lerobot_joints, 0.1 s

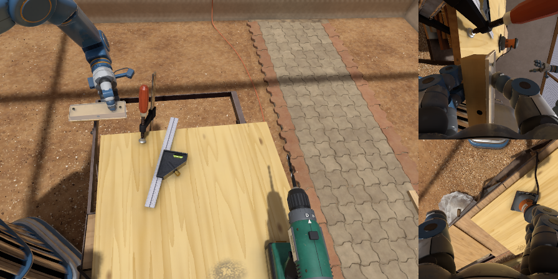R joints -21 47 9 71 -25 74 -53, 530 20 1133, 0 0 -100, 0 100 0, 115, tips 0 -72 116, 15 70 117, -15 70 117. L joints 81 58 -22 76 65 102 15, 167 566 907, 80 -52 -28, 23 -15 96, 28, tips 0 14 115, 15 -36 117, -15 -37 117. Torso joints 246. Camera 675 252 1528, -28 51 -81, 81 58 8
{"right_j1.pos": -20.6, "right_j2.pos": 46.6, "right_j3.pos": 9.2, "right_j4.pos": 71.0, "right_j5.pos": -25.4, "right_j6.pos": 74.2, "right_j7.pos": -53.0, "right_grip.pos": 100, "right_thumb_x.pos": 0.0, "right_thumb_y.pos": -71.6, "right_thumb_z.pos": 115.8, "right_index_x.pos": 15.3, "right_index_y.pos": 70.4, "right_index_z.pos": 117.4, "right_middle_x.pos": -15.3, "right_middle_y.pos": 70.4, "right_middle_z.pos": 117.4, "left_j1.pos": 81.0, "left_j2.pos": 58.3, "left_j3.pos": -22.2, "left_j4.pos": 76.2, "left_j5.pos": 64.6, "left_j6.pos": 102.1, "left_j7.pos": 14.6, "left_grip.pos": 24, "left_thumb_x.pos": 0.0, "left_thumb_y.pos": 13.9, "left_thumb_z.pos": 115.0, "left_index_x.pos": 15.2, "left_index_y.pos": -36.4, "left_index_z.pos": 116.6, "left_middle_x.pos": -15.2, "left_middle_y.pos": -36.5, "left_middle_z.pos": 116.6, "t1.pos": 246.1}

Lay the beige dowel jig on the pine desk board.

{"right_j1.pos": -20.6, "right_j2.pos": 46.6, "right_j3.pos": 9.2, "right_j4.pos": 71.1, "right_j5.pos": -25.4, "right_j6.pos": 74.1, "right_j7.pos": -53.1, "right_grip.pos": 100, "right_thumb_x.pos": 0.0, "right_thumb_y.pos": -71.6, "right_thumb_z.pos": 115.8, "right_index_x.pos": 15.3, "right_index_y.pos": 70.4, "right_index_z.pos": 117.4, "right_middle_x.pos": -15.3, "right_middle_y.pos": 70.4, "right_middle_z.pos": 117.4, "left_j1.pos": 80.3, "left_j2.pos": 56.7, "left_j3.pos": -22.4, "left_j4.pos": 80.0, "left_j5.pos": 65.6, "left_j6.pos": 99.7, "left_j7.pos": 13.9, "left_grip.pos": 11, "left_thumb_x.pos": 0.0, "left_thumb_y.pos": -5.0, "left_thumb_z.pos": 99.5, "left_index_x.pos": 15.2, "left_index_y.pos": -17.4, "left_index_z.pos": 110.7, "left_middle_x.pos": -15.3, "left_middle_y.pos": -17.2, "left_middle_z.pos": 110.8, "t1.pos": 246.1}
